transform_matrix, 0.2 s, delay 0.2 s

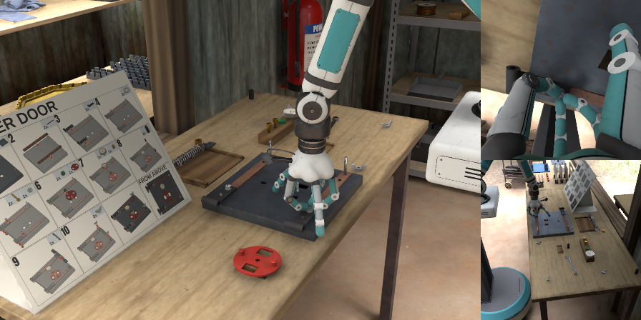R 421 145 43, 0 0 -100, -58 -82 0, 9, tips 0 -13 133, 103 -34 137, 7 9 133, -8 10 133, -101 -33 138. Base. Camera -25 1143 704, 48 -76 -44, -85 -52 -3
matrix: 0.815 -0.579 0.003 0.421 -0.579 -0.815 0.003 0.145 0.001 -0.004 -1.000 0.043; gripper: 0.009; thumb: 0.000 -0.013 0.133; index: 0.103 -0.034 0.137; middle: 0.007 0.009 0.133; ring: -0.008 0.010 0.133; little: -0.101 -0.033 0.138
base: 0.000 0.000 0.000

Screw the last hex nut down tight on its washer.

matrix: 0.765 -0.644 0.001 0.421 -0.644 -0.765 0.001 0.146 0.000 -0.001 -1.000 0.043; gripper: 0.000; thumb: 0.000 -0.010 0.131; index: 0.101 -0.033 0.139; middle: 0.005 0.007 0.131; ring: -0.006 0.008 0.131
